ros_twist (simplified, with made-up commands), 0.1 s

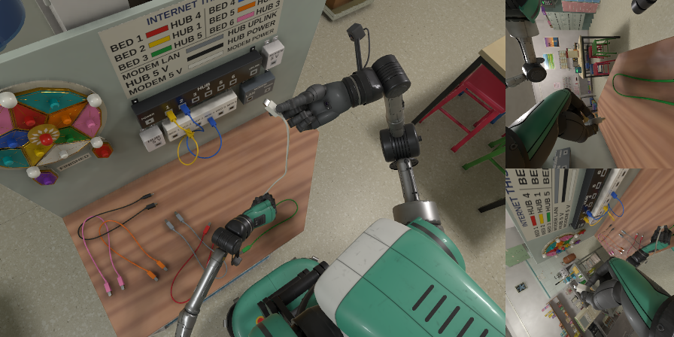R 462 -3 596, 2 96 28, 41 24 -88, 0, tips 17 36 125, 16 58 126, 7 45 62, -10 43 56, -22 42 51. L 430 -10 117, 65 -45 -61, 50 86 -10, 1, tips 15 -34 125, 16 -57 126, 6 -44 74, -10 -41 66, -21 -39 59. Base. Camera 237 261 1099, 28 -29 -92, -55 -83 9

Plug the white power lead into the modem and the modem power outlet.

right_twist: {linear: {x: 0.000, y: 0.000, z: 0.000}, angular: {x: 0.00, y: 0.00, z: 0.00}}
right_gripper: {position: 0.000}
right_thumb: {thumb_x: 0.000, thumb_y: 0.000, thumb_z: 0.000}
right_index: {index_x: 0.000, index_y: 0.000, index_z: 0.000}
right_middle: {middle_x: 0.000, middle_y: 0.000, middle_z: 0.000}
right_ring: {ring_x: 0.000, ring_y: 0.000, ring_z: 0.000}
right_little: {little_x: 0.000, little_y: 0.000, little_z: 0.000}
left_twist: {linear: {x: 0.000, y: 0.000, z: 0.000}, angular: {x: 0.00, y: 0.00, z: 0.00}}
left_gripper: {position: 0.000}
left_thumb: {thumb_x: 0.001, thumb_y: -0.051, thumb_z: -0.025}
left_index: {index_x: 0.007, index_y: 0.043, index_z: -0.027}
left_middle: {middle_x: 0.000, middle_y: 0.000, middle_z: 0.000}
left_ring: {ring_x: 0.000, ring_y: 0.000, ring_z: 0.000}
left_little: {little_x: 0.000, little_y: 0.000, little_z: 0.000}
cmd_vel: {linear: {x: 0.000, y: 0.000}, angular: {z: 0.00}}
